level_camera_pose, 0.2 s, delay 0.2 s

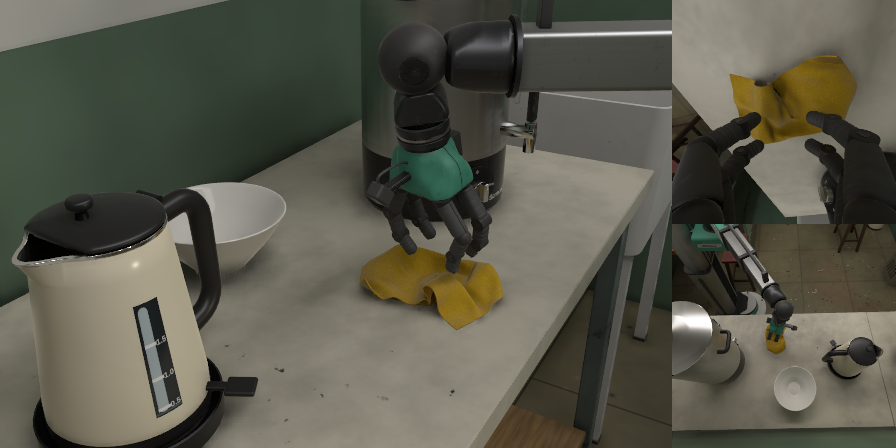R 116 414 774, 17 97 15, -68 0 73, 49, tips 19 -33 146, 18 33 146, -18 33 147, -18 -33 147. Camera 479, -1 44 90, 100 3 0
R529603443517597515432500573049t500500500i500500500m500500500r500500500

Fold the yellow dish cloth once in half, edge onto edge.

R529602440515594530410500544050
